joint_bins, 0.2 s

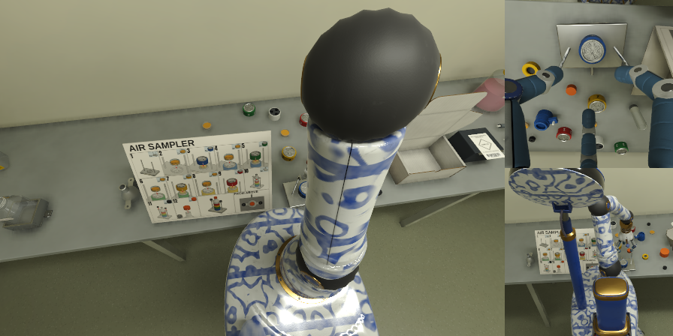R joints -46 13 -70 138 21 39 -104, 332 -94 175, 0 1 -100, 44 90 1, 66, tips 0 -41 147, 36 21 147, -36 20 146. Torso joints 573. Base. Head -6 60. Camera 5 144 780, 50 -5 -87, -10 -99 0

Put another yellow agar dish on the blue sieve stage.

154 141 140 105 136 145 119 119 128 128 128 128 128 128 128 128 128 129 128 128 128 128 128
